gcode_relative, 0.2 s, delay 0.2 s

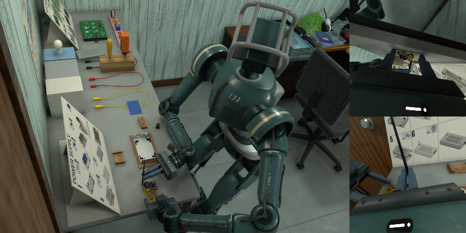R 464 70 61, 98 7 -16, 8 -100 0, 6. L 455 158 16, -7 -78 -62, 100 -9 0, 61. Base. Camera 778 715 1129, -38 -60 -70, -90 42 12

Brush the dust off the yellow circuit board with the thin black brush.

T1 G91 G1 X0.4 Y1.0 Z6.0 A0.0 B0.0 C0.0 S0.0
T2 G91 G1 X0.0 Y0.0 Z0.0 A0.0 B0.0 C0.0 S50.5
